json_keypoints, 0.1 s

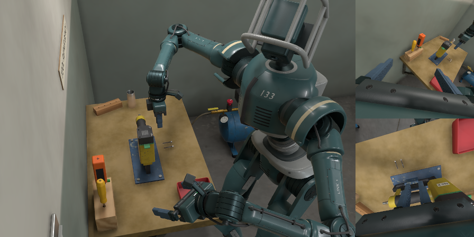R 339 -306 193, -1 0 -100, 26 97 0, 20. L 517 188 337, 35 -80 -50, -92 -40 1, 110. Base. Camera 808 826 1147, -35 -71 -61, -89 45 -1
{"right": {"points": [339.8, -305.9, 312.9, 333.6, -325.4, 193.0, 344.1, -286.4, 192.9]}, "left": {"points": [475.6, 283.1, 396.0, 457.6, 161.5, 336.9, 576.6, 213.7, 336.2]}, "base": [0.0, 0.0, 0.000]}

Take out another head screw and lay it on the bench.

{"right": {"points": [362.8, -287.9, 352.9, 356.5, -307.4, 233.0, 367.1, -268.5, 232.9]}, "left": {"points": [475.3, 283.4, 396.3, 457.3, 161.7, 337.2, 576.4, 213.9, 336.4]}, "base": [-0.1, 0.1, 0.000]}
